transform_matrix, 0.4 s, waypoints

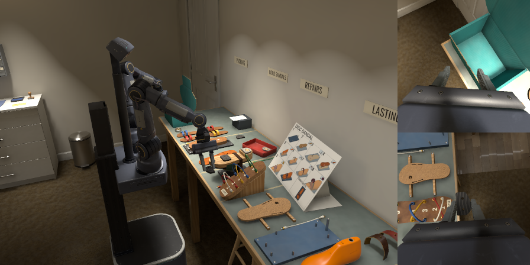R 275 -535 1034, 0 -45 -89, -100 0 -1, 34. L 336 566 1019, 30 40 -87, 81 -59 0, 65. Base. Camera -169 -1697 1759, 30 87 -40, 94 -35 -4
right matrix: -0.003 -1.000 0.004 0.275 -0.892 0.000 -0.453 -0.535 0.453 -0.005 -0.892 1.034; gripper: 0.034
left matrix: 0.511 0.806 0.298 0.336 0.698 -0.592 0.403 0.566 0.501 0.002 -0.865 1.019; gripper: 0.065
base: 0.000 0.000 0.000

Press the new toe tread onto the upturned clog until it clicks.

right matrix: -0.003 -1.000 0.004 0.276 -0.892 0.000 -0.451 -0.535 0.451 -0.005 -0.892 1.033; gripper: 0.024
left matrix: 0.520 0.798 0.306 0.337 0.691 -0.603 0.399 0.566 0.502 0.004 -0.865 1.020
base: -0.006 0.043 -0.001
